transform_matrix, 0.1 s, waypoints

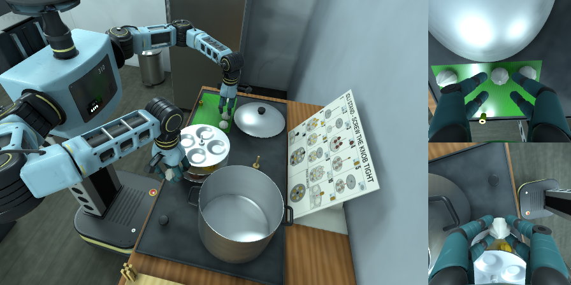R 429 -164 962, 0 -1 -100, -98 18 0, 18, tips 19 -17 130, 19 17 130, -19 17 130, -19 -17 130. L 496 293 865, 0 0 -100, 0 -100 0, 38, tips 19 27 131, 19 -28 131, -19 -27 131, -19 27 131. Base. Camera 630 -538 1556, -14 66 -74, 96 27 5
right matrix: -0.179 -0.984 -0.001 0.429 -0.984 0.179 -0.010 -0.164 0.010 -0.001 -1.000 0.962; gripper: 0.018; thumb: 0.019 -0.017 0.130; index: 0.019 0.017 0.130; middle: -0.019 0.017 0.130; ring: -0.019 -0.017 0.130
left matrix: 1.000 0.000 -0.001 0.496 0.000 -1.000 0.001 0.293 -0.001 -0.001 -1.000 0.865; gripper: 0.038; thumb: 0.019 0.027 0.131; index: 0.019 -0.028 0.131; middle: -0.019 -0.027 0.131; ring: -0.019 0.027 0.131
base: 0.000 0.000 0.000

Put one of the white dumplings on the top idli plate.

right matrix: -0.187 -0.982 0.000 0.462 -0.982 0.187 -0.003 -0.096 0.003 -0.001 -1.000 0.982; gripper: 0.003; thumb: 0.019 -0.015 0.129; index: 0.019 0.011 0.129; middle: -0.019 0.012 0.128; ring: -0.019 -0.011 0.128
left matrix: 1.000 0.002 0.005 0.496 0.002 -1.000 0.003 0.293 0.005 -0.003 -1.000 0.865; index: 0.019 -0.027 0.131
